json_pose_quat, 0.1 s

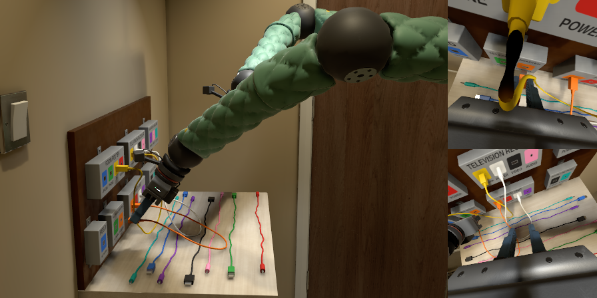R 869 -52 1035, 59 -10 -80, -17 -99 0, 27. L 1015 131 900, 60 -1 -80, -2 -100 0, 16. Base. Camera 759 1258 1300, 4 -98 -20, -100 -4 0
{"right": {"position": [0.869, -0.052, 1.035], "rotation": [0.028, 0.945, -0.079, 0.316], "gripper": 0.027}, "left": {"position": [1.015, 0.131, 0.900], "rotation": [0.003, 0.948, -0.008, 0.317], "gripper": 0.016}, "base": [0.000, 0.000, 0.000]}

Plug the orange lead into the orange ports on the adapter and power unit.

{"left": {"position": [1.027, 0.129, 0.901], "rotation": [0.004, 0.948, -0.007, 0.317], "gripper": 0.000}}
